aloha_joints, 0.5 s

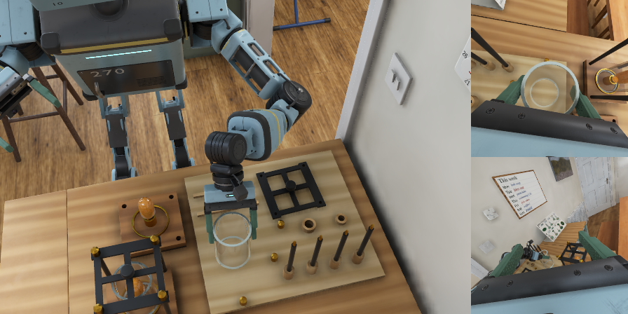R joints 91 36 -18 127 -120 71 37, 516 -144 449, 75 66 -7, 63 -75 -20, 110. L joints 93 35 -52 96 -135 87 41, 664 217 150, 60 -4 -80, -6 -100 1, 87. Torso joints 398. Base. Camera 1162 147 1134, -59 9 -81, 17 99 -1
[1.622, 0.613, -0.900, 1.671, -2.353, 1.512, 0.723, 0.79, 1.587, 0.632, -0.312, 2.224, -2.100, 1.236, 0.641, 1.00, 0.398, 0.000, 0.000, 0.000]

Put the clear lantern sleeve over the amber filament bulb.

[1.756, 0.514, -0.876, 1.803, -2.231, 1.706, 0.751, 0.73, 1.586, 0.633, -0.312, 2.224, -2.100, 1.236, 0.641, 1.00, 0.398, 0.000, 0.000, 0.000]
